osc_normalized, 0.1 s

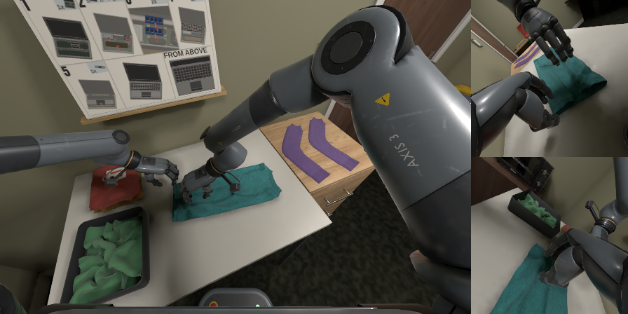R 427 133 89, -1 12 -99, -22 97 12, 34, tips 17 21 124, 26 72 125, 6 72 125, -15 73 121. L 500 266 69, 2 -7 -100, -23 97 -7, 34, tips 17 -22 123, 26 -72 124, 6 -72 125, -15 -72 121. Base. Head 0 49. Camera 128 0 639, 66 0 -75, 0 -100 0

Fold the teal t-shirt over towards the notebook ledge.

[-0.016, 0.056, -0.014, 0.008, -0.013, -0.001, 0.28, 0.000, 0.000, 0.000, 0.000, 0.000, 0.000, 0.000, 0.000, 0.000, 0.000, 0.000, 0.000, 0.004, -0.014, -0.003, 0.000, 0.000, 0.000, 0.29, 0.000, 0.000, 0.000, 0.000, 0.000, 0.000, 0.000, 0.000, 0.000, 0.000, 0.000, 0.000, 0.000, 0.000, 0.000, 0.000, 0.000]
